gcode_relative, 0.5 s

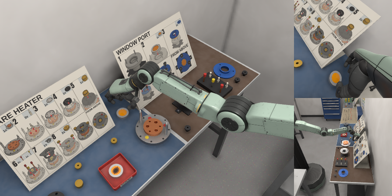R 810 378 941, 0 0 -100, 82 57 0, 38, tips 19 17 138, 20 95 139, 8 53 90, -13 48 79. Camera 90 686 1899, 55 -34 -76, -53 -85 0

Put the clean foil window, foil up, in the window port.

G91 G1 X0.3 Y0.1 Z-16.5
